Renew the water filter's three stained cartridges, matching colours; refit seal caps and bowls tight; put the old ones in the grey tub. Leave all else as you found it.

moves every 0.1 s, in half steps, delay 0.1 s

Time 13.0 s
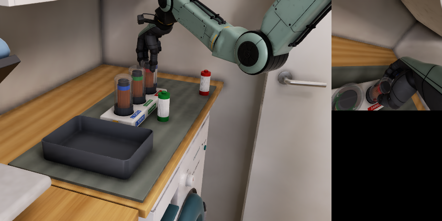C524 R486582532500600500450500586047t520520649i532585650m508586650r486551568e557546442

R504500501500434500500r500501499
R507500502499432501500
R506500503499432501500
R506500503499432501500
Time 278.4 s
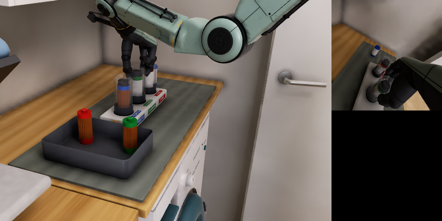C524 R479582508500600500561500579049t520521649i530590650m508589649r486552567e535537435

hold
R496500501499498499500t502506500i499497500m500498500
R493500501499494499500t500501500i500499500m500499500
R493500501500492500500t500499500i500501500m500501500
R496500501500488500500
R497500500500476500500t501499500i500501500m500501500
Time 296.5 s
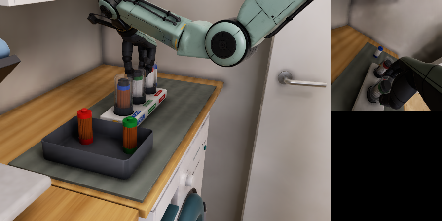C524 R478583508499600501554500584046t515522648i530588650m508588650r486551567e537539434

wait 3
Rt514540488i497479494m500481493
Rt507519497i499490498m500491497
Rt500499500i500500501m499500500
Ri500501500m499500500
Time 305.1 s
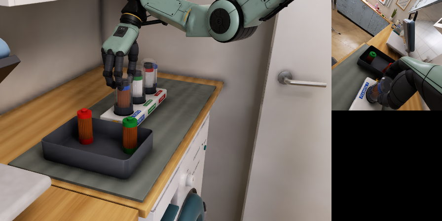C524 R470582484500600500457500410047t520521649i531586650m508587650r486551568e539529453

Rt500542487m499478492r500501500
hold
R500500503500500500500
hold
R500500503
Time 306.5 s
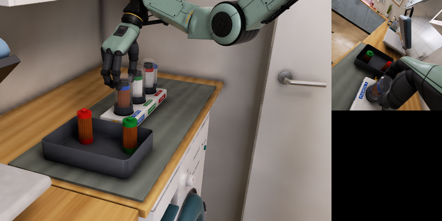C524 R470582485500600500444500417053t520518649i532591651m508590650r486552568e541531452

R503502500499582499500t500496500i499508499m500508500r500499506
R501502499500586500500t499499500m500504500r500499506
R501500499500586500500i500502500r500499506
R501500499500582500500t500501500i500499500r500499505
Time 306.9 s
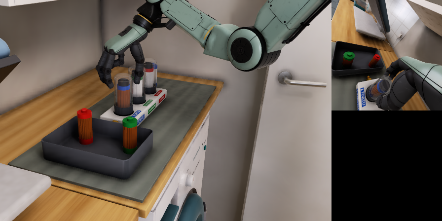C524 R470582485500600500407500463065t520514648i531599650m508597650r486550574e552544442

R501502499500578500500r500499504
R501502499500576500500i500499500
R501502499500574500500
R499502499500572500500t500501500
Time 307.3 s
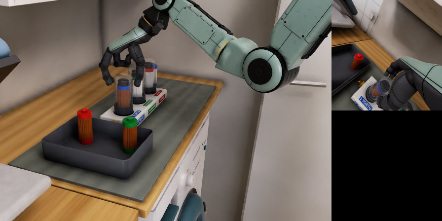C524 R470582485500600499402500521063t520515648i531597650m508597650r486548579e560552430

R499502499501570499500
R500502500501568499500
R501502499501568499500
R501502499501570499500
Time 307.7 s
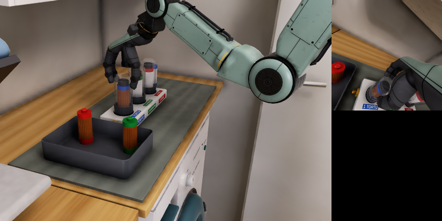C524 R470582485500600499431500572063t520515648i531597650m508597650r486548579e561555421

R500502500501572499500
R499502499499572499500
R499502499499572499500
R499500501500576497500
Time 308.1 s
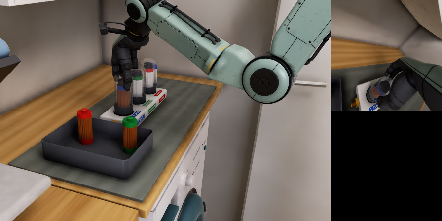C524 R470582485499600499471501596063t520515648i531597650m508597650r486548579e557553419

R500500500500580497500
R500500500500582497500
R500500500500580497500
R500500500500564497500
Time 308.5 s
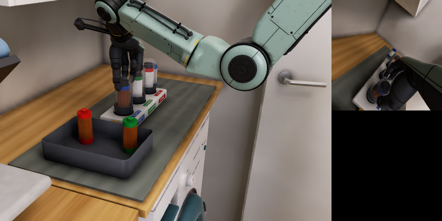C524 R470582485498600500537501593063t520515648i531597650m508597650r486548579e540545422

R501500499500544497500
R501498499500522497500
hold
hold
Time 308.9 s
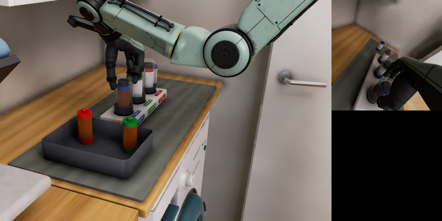C524 R470582485499600500555500584063t520515648i531597650m508597650r486548579e535541424

hold
Rt500502500i500498500m500498500
Rt500505500i500495500m500495500
hold
Rt500504500i500495500m500495500
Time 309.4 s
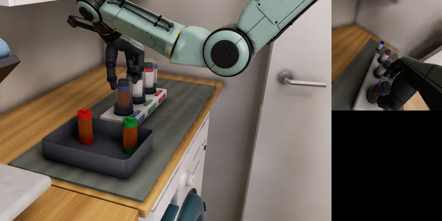C524 R470582485500600500555500584058t520517648i531595650m508595650r486548579e535541424

Rt500503500i500499500m500499500
Rt501517498i499493499m500493498r500500498
Rt502532493i499487498m500487496r500500496
R501500501t503538489i499483497m500484495
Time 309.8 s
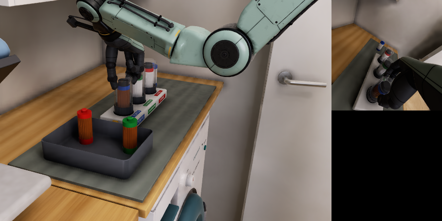C524 R470582485500600500554500584050t520521648i530590649m508590649r486549579e535541424

R501500501500496500500t502533491i499486497m500486496r500500497
R503500503500484500500t502530492i499485497m500485496r500500497
R501498504500466500500t501524495i499488498m500488497r500500497
R503500503500442500500t501518497i499492499m500491498r500501497
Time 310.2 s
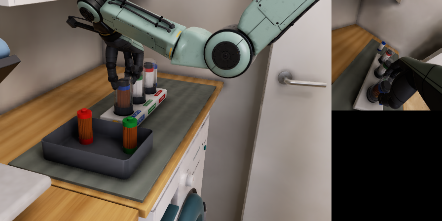C524 R470582484500600500550500587047t520523648i531589649m508590649r486549574e536542423

R501500501501424501500t500512498i499495499m500495499r500501497
R501500501501418501500t500509499i499497500m500497500r500501497
R503500503500420500500t500506499i500499500m500498500r500501497
R503500503500422500500t500507499i500498500r500501498
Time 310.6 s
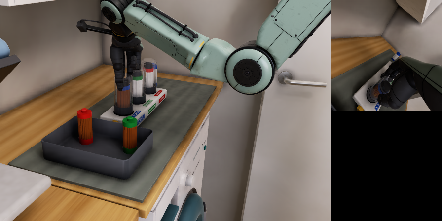C524 R470582484500600500501500600049t520521649i531589650m508590649r486550570e549550420

R501500504500424503500t499509499m500497499r500501499
R503500503500426503500t499512498i499496499m500496499
R503500503500428503500t499515498i499495499m500495499
R501502504499430501500t499515498m500494499
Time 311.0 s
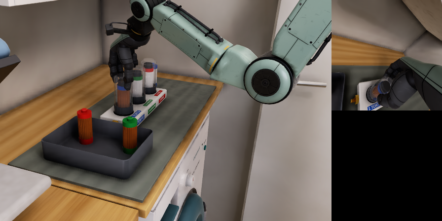C524 R470582484501600500441501580049t521521649i531589650m508589649r486551568e560554420

R501500504500430500500t499516498i499494500r500501499
R501500504500430500500t499515498
R501502504499428501500t498514498m500495499
R501502504499428501500t498511498i500496499m500496499
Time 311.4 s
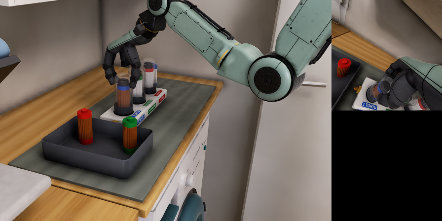C524 R470582484501600500411501545049t521521649i530589650m508589650r486552567e561554424

R501502504499426501500t497509499i500497499m500497499
R499502504499424501500t497507499i500498499m500498499
R499502504500422500500t497508499i499497500m500497500r500500501
R499502504499418499500t498511498i499496499m500496499
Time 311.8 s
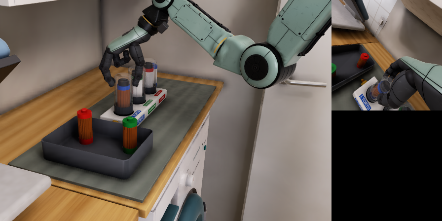C524 R470582484500600500400500491049t521521649i531590650m508590649r486552567e558549434

R499502504497416500500t498514498i499493499m500494499
R499502504497416500500
R499500504500416500500m500494499r500500499
R499500504500428500500
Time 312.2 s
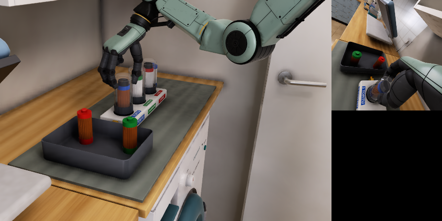C524 R470582484500600500424500435049t521522649i531590650m508590650r486552568e547539447

R500500503499448499500
R499500501499470499500t497511498i499493499
R499500501500488500500
Rt497510498i499494499
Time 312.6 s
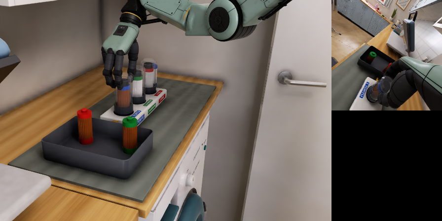C524 R470582484501600500456500410049t521522649i531590650m508590650r486552567e539529453

Rm500494499
Rt498509499i500495500m500495499
Rt499505500i500498500m500498500
R499500504500502500500t500501500i500501500m500501500
R499500504500506500500t500499500
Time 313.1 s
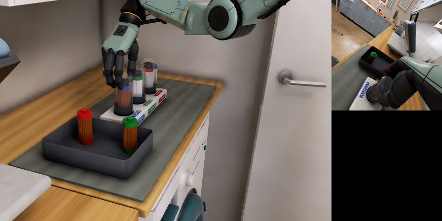C524 R470582484500600500457500410049t520522649i531590650m508590650r486552567e539529453

R499502501500508500500
R499502501500516500500t500499500i499500500m500501500
R500500500500528500500t500498500i500501500
R500500500500548500500t500495500i500505500m500505500r500499501
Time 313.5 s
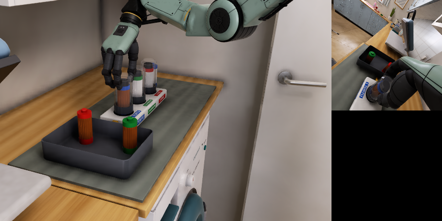C524 R470582485501600500451500413052t520520649i531592650m508592650r486552567e540530453

R500500500500570500500i500506500r500498506
R501500499501582501500t499497500i500504500r500497508
R501500499501586501500i500501500r500498508
R501502499500584500500i500499500r500499506
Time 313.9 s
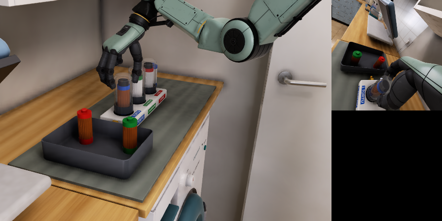C524 R470582485501600500412501453062t520516649i531598650m508597650r486549574e553544441

R500502500500580500500r500500504
R500502500501576501500
R500500500501574501500r500500501
R500500500503572500500
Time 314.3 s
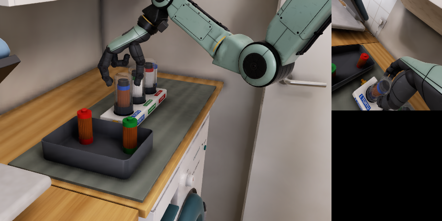C524 R470582485500600499400500505062t520515649i531597650m508597650r486549579e559551432

R500500497501570499500
R500502497501568499500
R497502500501568499500
R500502500501568499500
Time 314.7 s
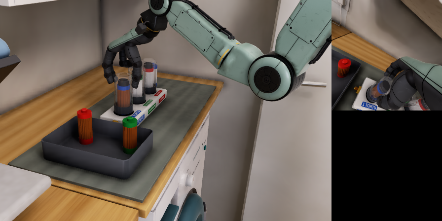C524 R470581485500600499417500556062t520515649i531597650m508597650r486548579e562554423

R500500500501568499500
R500500500501570499500
R499500499501570499500
R499502499500572497500
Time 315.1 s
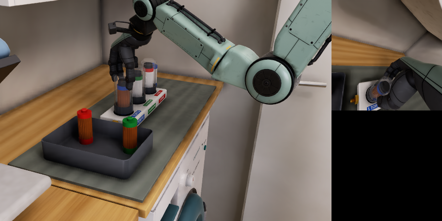C524 R470581485499600499456501590062t520515649i531597650m508597650r486548579e558554419

R497500500500576497500
R499500501500580497500
R500500500500582497500
R499500499500574497500
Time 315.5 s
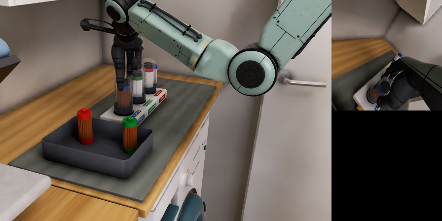C524 R470582485498600499512501599062t520515649i531597650m508597650r486548579e547549420

R499498499501556496500
R501498499500536497500
R501498499499516499500
hold
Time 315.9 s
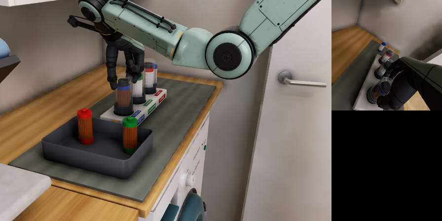C524 R470582485499600501553500585062t520515649i531597650m508597650r486548579e536542423

hold
Rt500503500i500497500m500497500
Rt500505500i500495500m500495500
Rt500505500i500495500m500495500
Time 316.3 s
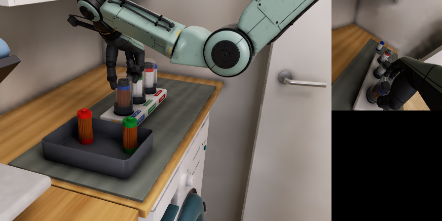C524 R470581485499600500555500584061t520516649i531596650m508596650r486548579e535541424

Rt500504500i500495500m500495500
Rt500507499m500497499
Rt501521496i499491498m500491497r500500497
Rt502530493i498488497m500487496r500500496
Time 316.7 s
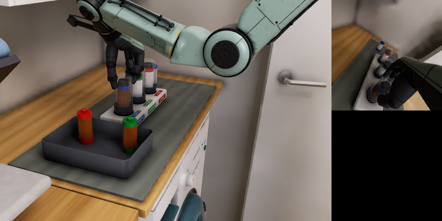C524 R470581485499600500554500584051t520520649i531590650m508590650r486548579e535541424

R501500501t502526495i499490498m500489497
R501500501500494500500i499489498m500487497r500500497
R501498501500478500500t502522496i499490499m500489498r500500497
R501498501500458500500t501518497i499492499m500492498r500500497
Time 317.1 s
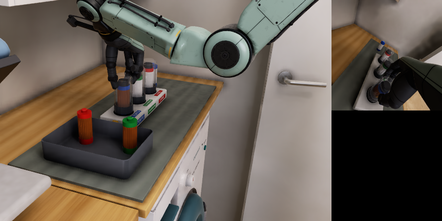C524 R470582485499600500553500585048t520522649i531588649m508589649r486548575e535542423

R501500501500436500500t500514498i499494500m500493499r500501497
R501500501500422500500t500509499i500497500m500496499r500501497
R501500501501420501500t500507499i500498499m500497499r500501497
R501500501501420501500t499506499i500499499m500498499r500501498
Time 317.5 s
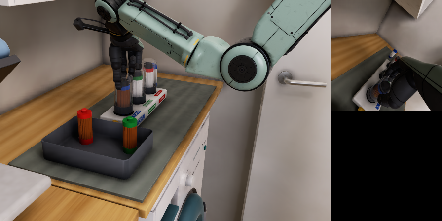C524 R470581485500600499511501599049t520521649i531589650m508589650r486549571e546549420

R501500501500422500500t498505500i500499500r500501500
R500500503499426501500t498508499i500497500m500497500
R500500503500428503500t499513498i499495499m500495499
R503500503500430503500t499515497i499495499m500494498r500501499
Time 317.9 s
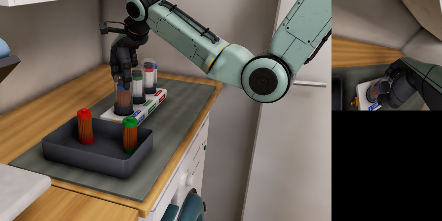C524 R470581485501600499454501589050t520520649i531589650m508589650r486550570e557553419

R503500503499430501500t499513498m500495499
R501500504499430501500r500501498
R500500503499430501500t498511498
R500500503499428501500i500496500
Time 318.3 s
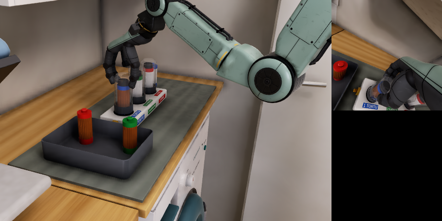C524 R470581484501600500415501553049t521521649i531589650m508589650r486552568e561554423

R501500504499428501500t497510499m500496499
R501500504499426501500
R500500503499424499500
R499502504499420499500t497508499i499496499
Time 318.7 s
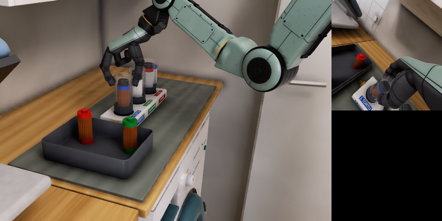C524 R470581484500600500400500501049t521521649i531589650m508590650r486552568e559551432

R500502506497418500500t497507499i499497499m500497499
R499500504497418500500t497506499i499498500
R499502504499416499500t497507499i499497500r500499501
R499500504499418499500t497511498i499494499m500494499
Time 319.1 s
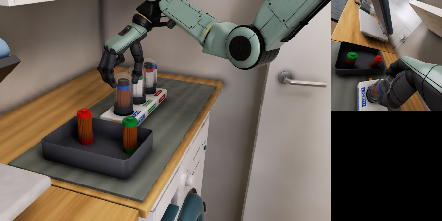C524 R470581484500600501422501437050t521521649i531590650m508590650r486552568e547538447

R500500503499434499500t497512498i499493499
R499498501500454500500m500493499r500501499
R499498501500474500500
Rt497510498
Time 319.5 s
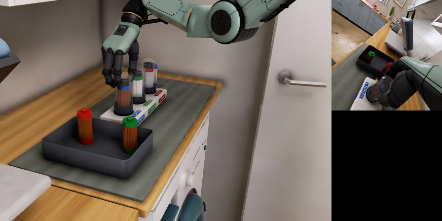C524 R470581485500600500454500411049t520522649i531590650m508590650r486551568e540530453

Rt497509498i500494499m500494498
Rt497508499m500494499
Rt498507499i500496499m500496499
R499500504500502500500t499503500i499499500m500498500
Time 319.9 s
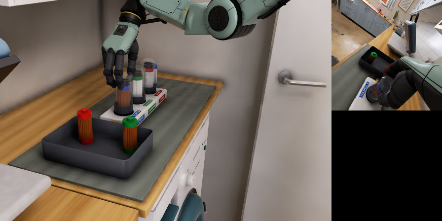C524 R470581484500600500458500409049t520522648i532589650m508590650r486552567e539529453

R499500504500504500500t500501500i499501500m500501500
R500500503500508500500t500499500
R499500501499510499500i500501500
R499500501499520499500t500499500m500501500
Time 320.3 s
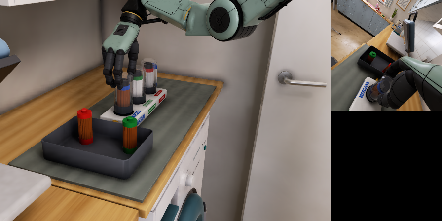C524 R470581485500600500454500411052t520521649i531592650m509592650r486552567e539529453

R499500501500534500500t500497500i500502500m500502500
R500500500500556500500t500495500i499505500m500506500r500499503
R501500499500574500500i499505500m500504500r500499506
R503500497500584500500i500503500r500499506
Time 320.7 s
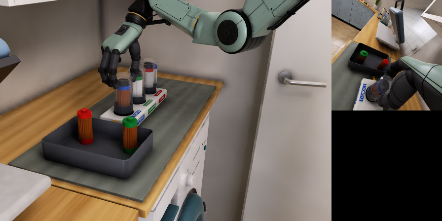C524 R470581485501600500428500431060t520517649i531596650m509596650r486551569e545535449

R501500499500586500500r500499506
R500502500500582500500i500499500r500498505
R499502499501580501500r500498505
R499500499501576501500
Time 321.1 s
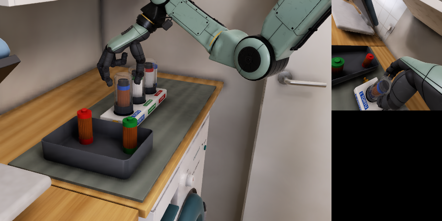C524 R470581485501600499401500487062t520516649i531597650m509597650r487549577e556547437

R501500499501572499500
R501502499501570499500
R500502500501570499500
R499502499501570499500
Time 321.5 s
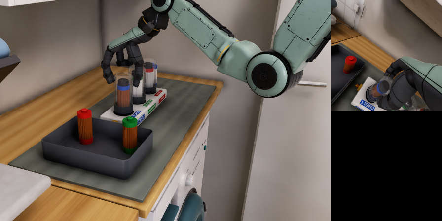C524 R470581485500600499409501542062t520515649i531597650m509597650r487548579e561553426

R499500499503568500500
R500500500503568500500
R500502500501568499500
R499502499500570497500
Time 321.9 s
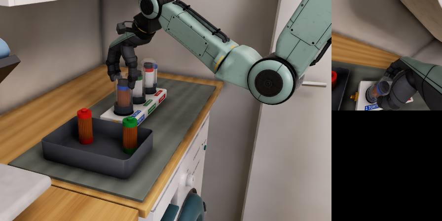C524 R470581485499600499442500582062t520515649i531597650m509597650r487548579e560554420

R499502499500572497500
R497502500500574497500
R499500499500576497500
R500500500500580497500
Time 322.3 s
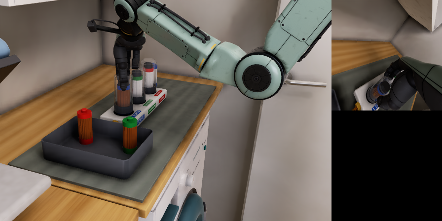C524 R470581485499600499494501600062t520515649i531597650m509597650r487548579e552552419

R500500500500584497500
R499498499500570497500
R500498500500550497500
R501500499500528497500
